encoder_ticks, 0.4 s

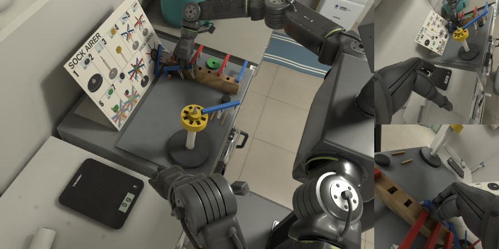R joints 81 42 -101 55 133 -71 -95, 567 -265 83, -1 -1 -100, -10 99 -1, 9, tips 12 24 106, 20 45 106, 5 46 106, -8 34 56, -18 32 50. L joints 102 96 -70 134 108 -81 7, 336 305 344, -6 5 -100, -82 57 8, 81, tips 13 10 103, 18 -89 104, 3 -90 105, -11 -90 102, -24 -88 86. Torso joints 785. Base. Camera 264 512 939, 18 -52 -83, -91 -42 7
2964,2527,900,2677,3558,1235,967,9,12,24,106,20,45,106,5,46,106,-8,34,56,-18,32,50,3207,3145,1251,3576,3278,1125,2124,81,13,10,103,18,-89,104,3,-90,105,-11,-90,102,-24,-88,86,785,0,0,2048

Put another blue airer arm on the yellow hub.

2978,2537,903,2696,3555,1227,982,0,14,44,99,19,40,103,5,38,101,-8,34,52,-17,33,47,3208,3145,1252,3576,3279,1124,2124,81,13,10,103,18,-89,104,3,-90,105,-11,-90,102,-24,-88,86,785,0,0,2048
